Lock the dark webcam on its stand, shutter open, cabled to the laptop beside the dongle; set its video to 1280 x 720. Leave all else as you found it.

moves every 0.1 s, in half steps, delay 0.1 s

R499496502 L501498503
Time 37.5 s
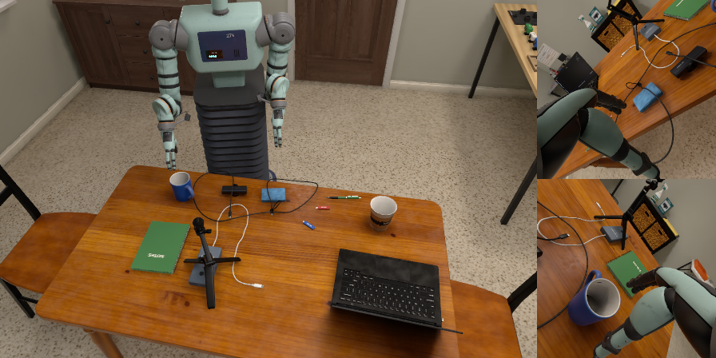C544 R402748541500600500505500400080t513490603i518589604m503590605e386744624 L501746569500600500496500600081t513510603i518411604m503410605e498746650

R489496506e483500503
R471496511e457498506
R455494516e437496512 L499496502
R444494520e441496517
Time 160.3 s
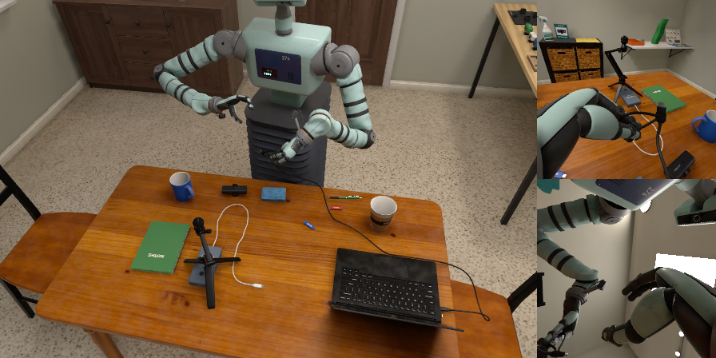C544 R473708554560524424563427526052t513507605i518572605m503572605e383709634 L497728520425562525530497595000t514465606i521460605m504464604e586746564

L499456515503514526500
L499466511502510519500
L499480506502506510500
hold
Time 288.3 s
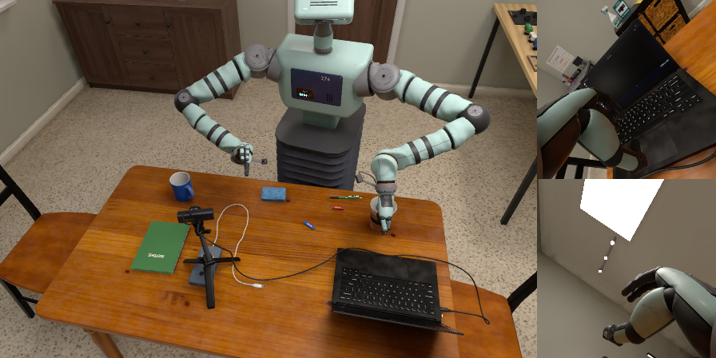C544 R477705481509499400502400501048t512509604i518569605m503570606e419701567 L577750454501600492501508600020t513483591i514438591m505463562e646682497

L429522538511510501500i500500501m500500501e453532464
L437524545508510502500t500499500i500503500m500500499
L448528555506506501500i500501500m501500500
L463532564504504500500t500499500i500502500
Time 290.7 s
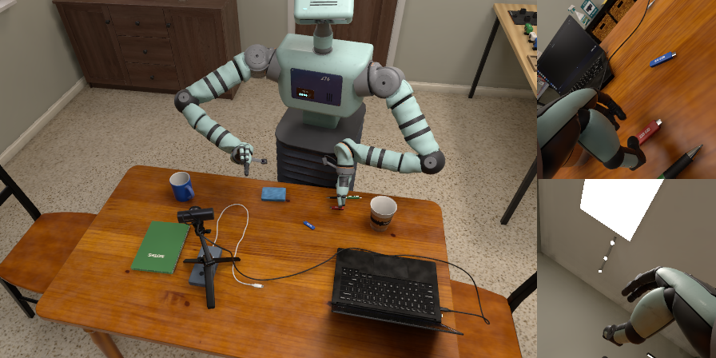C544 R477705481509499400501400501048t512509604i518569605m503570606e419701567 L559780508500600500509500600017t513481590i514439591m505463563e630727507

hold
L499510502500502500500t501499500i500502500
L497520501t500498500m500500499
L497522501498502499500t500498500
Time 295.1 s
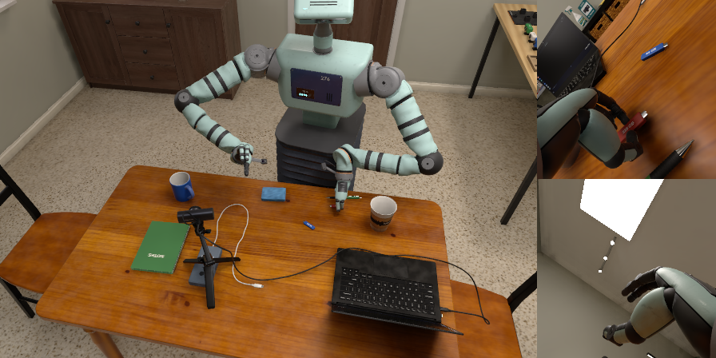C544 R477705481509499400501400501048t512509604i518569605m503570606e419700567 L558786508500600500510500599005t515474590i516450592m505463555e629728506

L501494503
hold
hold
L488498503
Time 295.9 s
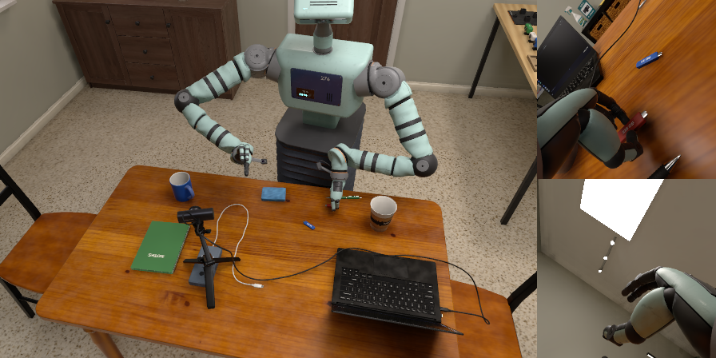C544 R477705481509499400501400501048t512509604i518569605m503570606e419700567 L552786509501600500509500600005t515474590i516450592m505463555e624732507

L471500504499498502500
L472500502500498500500
L474502503500498500500
L483508503
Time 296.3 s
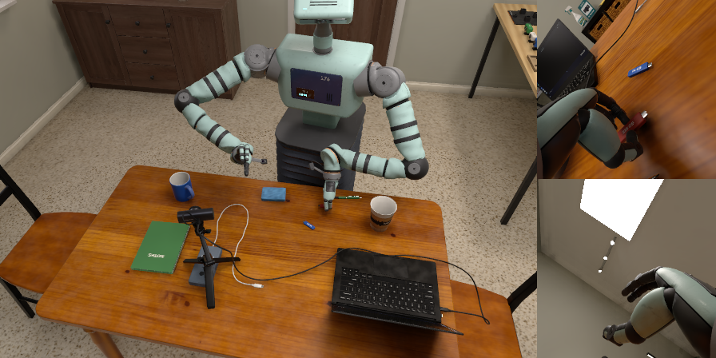C544 R477705481509499400501400501048t512509604i518569605m503570606e419700567 L545787509500600500508500600005t515474590i516450592m505463555e618736508

L495512502
L499508502
Lt500498499i500503499
L502498501t500499500i500501500
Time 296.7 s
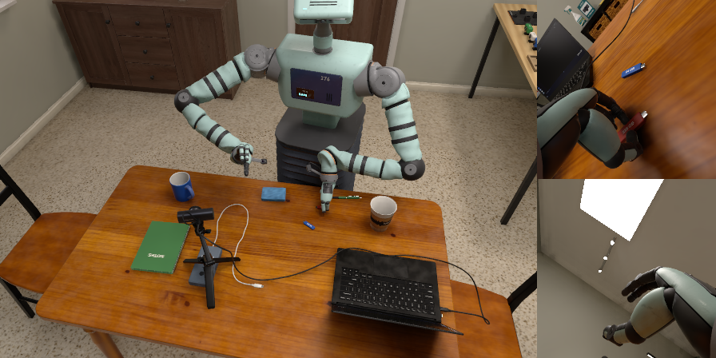C544 R477705481509499400501400501048t512509604i518569605m503570606e419700567 L545789509500600500508500600005t515474590i516450592m505463555e616736509

Lt500501500i500499500
Lt500501500i500498500
Lt500502500i500498500
Lt500503500i500497500
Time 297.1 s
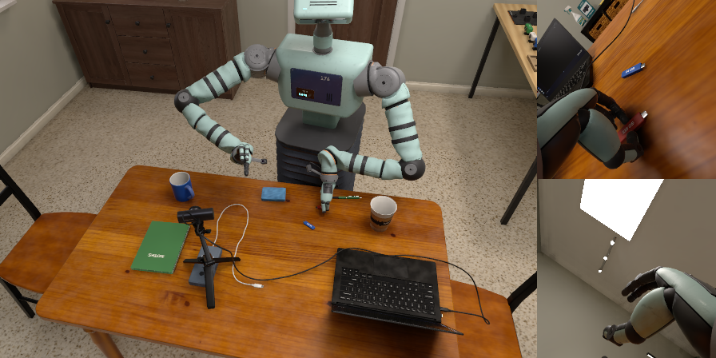C544 R477705481509499400501400501048t512509604i518569605m503570606e419700567 L545789509500600500508500600008t515476591i516449592m505463555e617736509

Lt500504500i500495500
Lt500502500
hold
Li500499500
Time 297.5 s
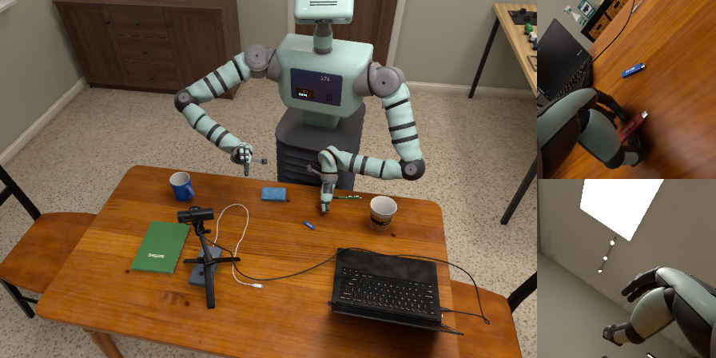C544 R477705481509499400501400501048t512509604i518569605m503570606e419700567 L545789509500600500508500600012t515479591i516444592m505463555e617736509

hold
hold
L500470500
L500442496t499502500i499497500m500500502e509512518
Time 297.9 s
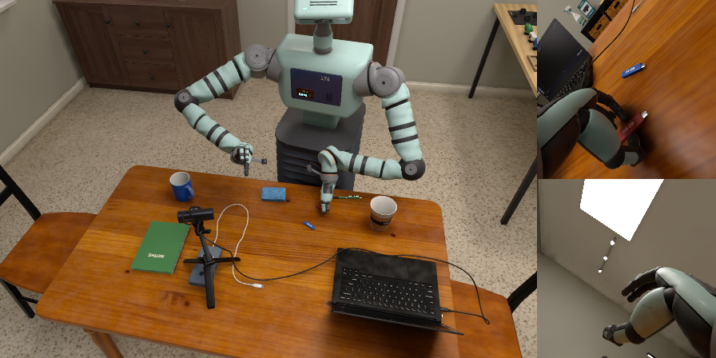C544 R477705481509499400501400501048t512509604i518569605m503570606e419700567 L544786509500600500508500600012t515478591i516444592m505463555e617736509

L496434480496500500500m500500505e505508513
L491434463491500500500i499497500m500500505e495498496
L488436455491498500500t500502500i499497500m500500505e490490484
L489438453489500499500t500502500e487488481
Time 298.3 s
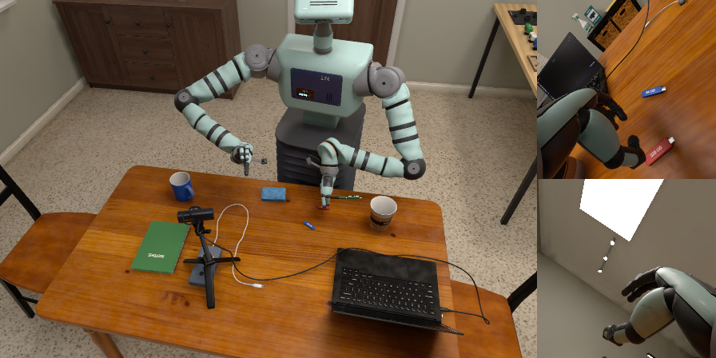C544 R477705481509499400501400501048t512509604i518569605m503570606e419700567 L543773502500600495507505600016t514481591i514440592m505463560e617736509

L487438452488500501500t499504500i499497500m500500502e486486478
L487438452488500501500t500503500e485484475
L487438452488500501500t499504500i499496500e483482474
L489438453488500501500t500502500i500498500e483480474
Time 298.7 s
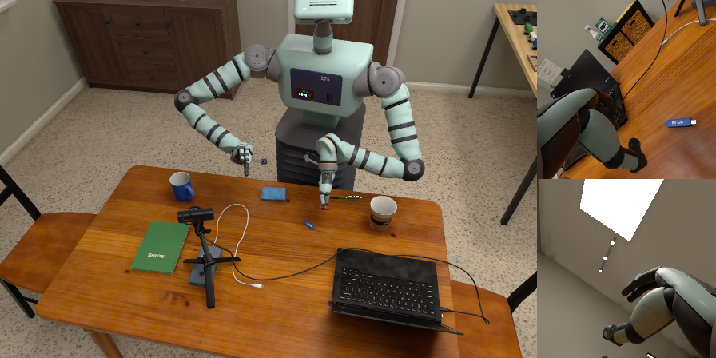C544 R477705481509499400501400501048t512509604i518569605m503570606e419700567 L540759490499599487507513599022t513485591i513437592m505463562e614733504

L489438453491500500500t500504500i500496500e484478473
L488440455491500500500t500502500e484478473
L491450463491500500500t499503500i499497500e487480476
L493462472493500501500e491482482
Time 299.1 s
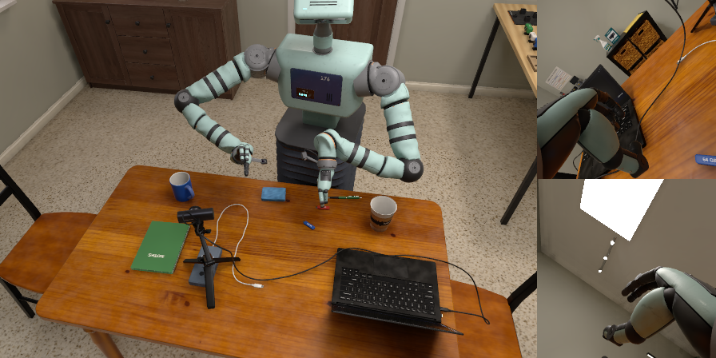C544 R477705481509499400501400501048t512509604i518569605m503570606e419701567 L537747480499598481507519598027t513488591i513433592m505463562e610729499

L498478486e496488489
L502490496t500501500
L502496501
hold
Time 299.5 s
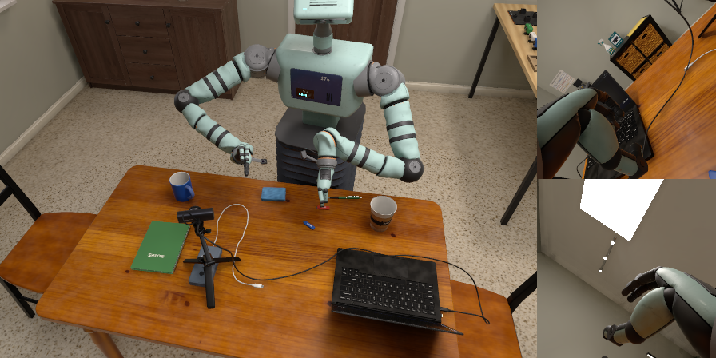C544 R477705481509499400501400501048t512509604i518569605m503570606e419700567 L537745478498598479507521598029t513490591i513432592m505463562e610727498

hold
hold
hold
hold
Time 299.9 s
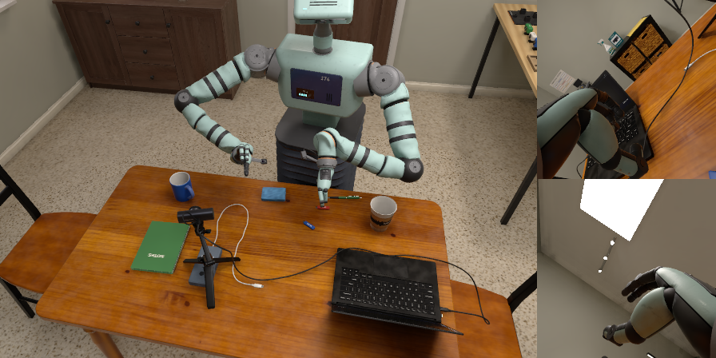C544 R477705481509499400501400501048t512509604i518569605m503570606e419700567 L537745478499598479507521598029t513490591i513432592m505463562e610727498

hold
hold
hold
hold
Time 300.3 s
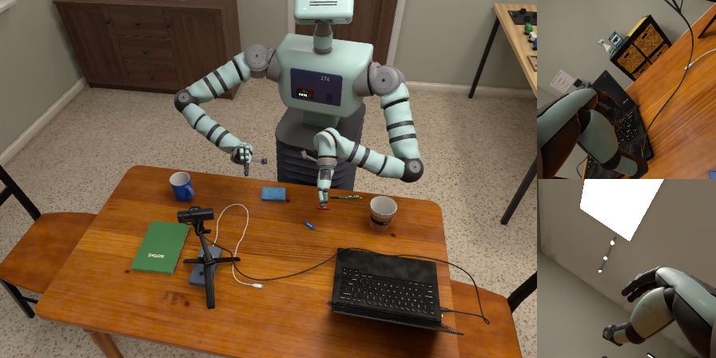C544 R477705481509499400501400501048t512509604i518569605m503570606e419700567 L537745478499598479507521598029t513490591i513432592m505463562e610727498

hold
hold
hold
hold
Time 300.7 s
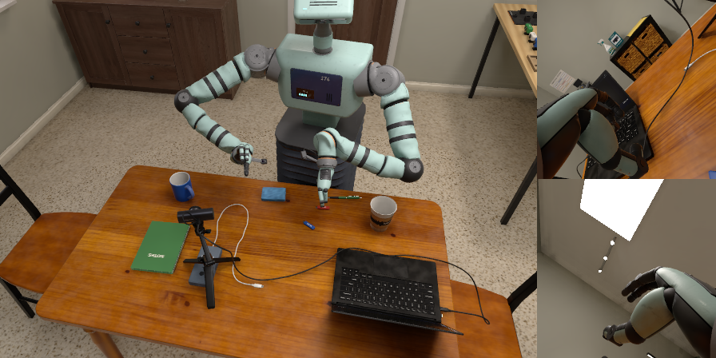C544 R477705481509499400501400501048t512509604i518569605m503570606e419700567 L537745478499598479507521598029t513490591i513432592m505463562e610727498

done
